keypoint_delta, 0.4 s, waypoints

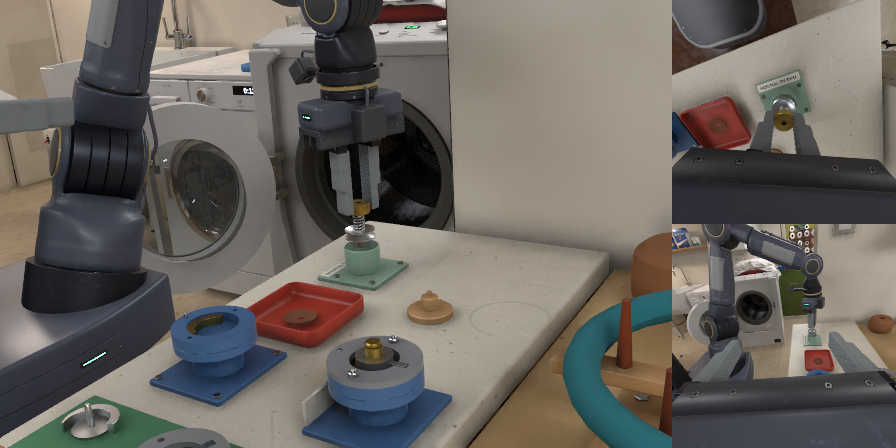R -263 94 604, 45 15 88, 89 3 -46, 110. L 2 277 886, 0 100 -1, 85 0 53, 23. Camera 368, -3 32 95, 100 8 0

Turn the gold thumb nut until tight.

R500500500 L499500499484499470521500532
